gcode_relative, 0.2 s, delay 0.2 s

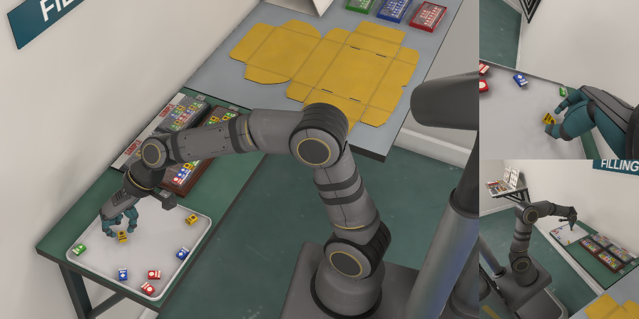R 530 69 828, 0 0 -100, 80 60 0, 13, tips 13 21 105, 13 57 105, 6 36 62. Base. Camera 72 717 1829, 21 -66 -72, -95 -31 1

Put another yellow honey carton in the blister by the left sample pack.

G91 G1 X-0.1 Y-0.2 Z-1.5 A0.0 B0.0 C0.0 S12.8
